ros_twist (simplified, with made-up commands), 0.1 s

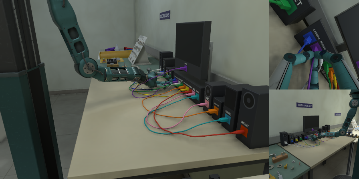R 583 265 894, 97 14 -18, 21 -85 49, 1, tips 0 -9 151, 7 4 150, -9 5 151. Base. Camera 373 -850 1210, 0 95 -30, 100 -1 -3

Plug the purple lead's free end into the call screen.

twist: {linear: {x: -0.025, y: -0.002, z: -0.006}, angular: {x: 0.00, y: 0.00, z: 0.00}}
gripper: {position: 0.000}
thumb: {thumb_x: 0.000, thumb_y: 0.010, thumb_z: 0.000}
index: {index_x: -0.010, index_y: -0.010, index_z: 0.000}
middle: {middle_x: 0.020, middle_y: -0.010, middle_z: -0.010}
cmd_vel: {linear: {x: 0.000, y: 0.000}, angular: {z: 0.00}}
